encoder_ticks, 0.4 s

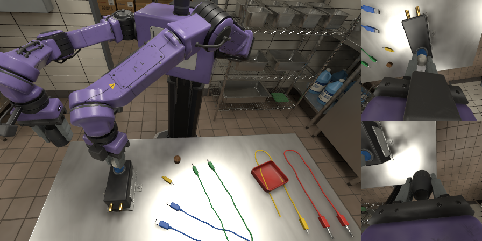R joints 86 32 108 75 -49 -133 -117, 593 -186 172, 0 0 -100, 45 -89 0, 46. L joints 124 -14 27 56 8 -81 56, 590 -4 135, 0 0 -100, 0 -100 0, 25. Torso joints 751. Base. Camera 778 238 595, -65 -19 -73, -33 94 5
3029,2417,3281,2904,1493,540,721,46,3459,1886,2354,2689,2134,1124,2683,25,751,0,0,2048

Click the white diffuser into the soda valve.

3029,2417,3281,2905,1494,539,722,36,3452,1884,2349,2693,2128,1139,2678,0,751,0,0,2048
